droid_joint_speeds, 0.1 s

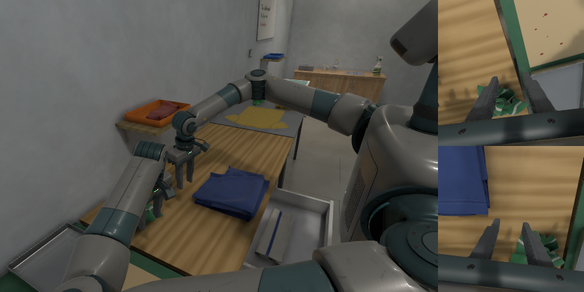R joints 98 25 -108 93 -89 73 -102, 663 -110 930, 10 0 -100, 19 98 1, 44. L joints 76 29 -74 103 67 -95 61, 651 109 943, 23 -3 -97, 15 99 0, 49. Torso joints 709. Base. Camera 234 476 1479, 38 -79 -48, -91 -43 -1

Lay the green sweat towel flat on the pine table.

[-0.07, 0.00, 0.05, -0.20, 0.12, -0.02, 0.42, 0.66, -0.05, 0.35, 0.08, 0.37, -0.07, 0.30, -0.48, 0.62, 0.000, 0.000, 0.000, 0.00]
